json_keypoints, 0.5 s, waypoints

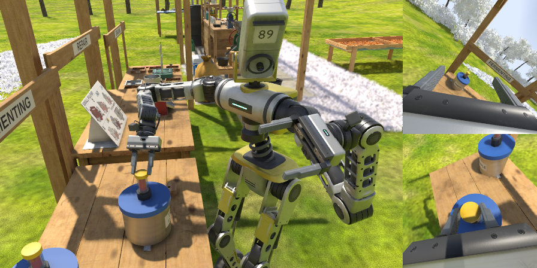R 485 -92 259, 48 48 -73, 71 -71 0, 45. L 407 399 518, 92 -39 -7, -33 -84 42, 110. Base. Camera 865 740 828, -55 -71 -44, -78 62 -3
{"right": {"points": [427.3, -150.3, 346.3, 462.5, -69.3, 258.9, 508.4, -115.0, 259.0]}, "left": {"points": [297.5, 446.3, 526.4, 385.9, 344.1, 545.4, 429.0, 453.8, 490.6]}, "base": [0.0, 0.0, 0.000]}

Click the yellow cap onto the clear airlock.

{"right": {"points": [428.5, -148.7, 334.3, 467.3, -71.2, 246.9, 506.1, -109.9, 247.0]}, "left": {"points": [296.8, 446.4, 526.7, 385.2, 344.2, 545.7, 428.3, 453.9, 490.9]}, "base": [-0.3, -0.1, 0.000]}
